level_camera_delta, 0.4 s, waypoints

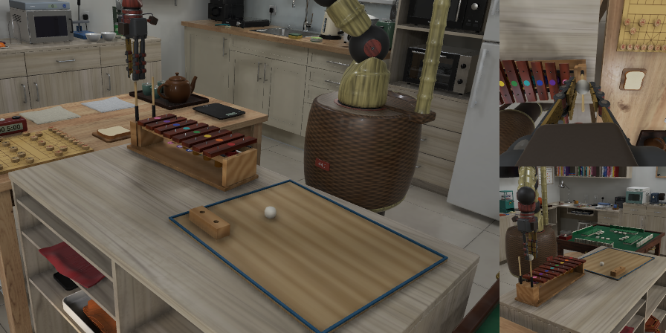R -369 339 1603, 0 100 0, -76 0 65, 29. Base. Camera 607, 2 38 92, 100 -5 0

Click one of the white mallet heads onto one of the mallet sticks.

R501509500500500500471
